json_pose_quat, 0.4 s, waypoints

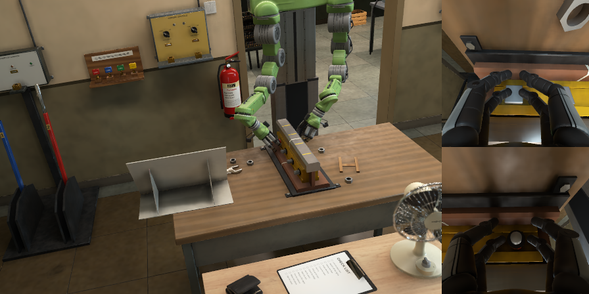R 375 -267 60, 0 61 -79, -100 -1 0, 54, tips 18 -35 147, 18 35 146, -18 29 148, -18 -26 148. L 376 -129 62, 0 -59 -81, 100 0 0, 11, tips 18 14 147, 18 -14 147, -18 -14 146, -18 14 147. Base. Camera 2177 -732 1099, -87 9 -48, 17 98 -12
{"right": {"position": [0.375, -0.267, 0.060], "rotation": [0.227, -0.674, 0.665, 0.228], "gripper": 0.054, "thumb": [0.018, -0.035, 0.147], "index": [0.018, 0.035, 0.146], "middle": [-0.018, 0.029, 0.148], "ring": [-0.018, -0.026, 0.148]}, "left": {"position": [0.376, -0.129, 0.062], "rotation": [0.218, 0.672, 0.673, -0.218], "gripper": 0.011, "thumb": [0.018, 0.014, 0.147], "index": [0.018, -0.014, 0.147], "middle": [-0.018, -0.014, 0.146], "ring": [-0.018, 0.014, 0.147]}, "base": [0.000, 0.000, 0.000]}

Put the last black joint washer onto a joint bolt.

{"right": {"position": [0.375, -0.273, 0.059], "rotation": [0.205, -0.681, 0.672, 0.206], "gripper": 0.050, "thumb": [0.018, -0.033, 0.147], "index": [0.018, 0.033, 0.147], "middle": [-0.018, 0.034, 0.147], "ring": [-0.018, -0.033, 0.147]}, "left": {"position": [0.376, -0.132, 0.062], "middle": [-0.018, -0.016, 0.147]}}
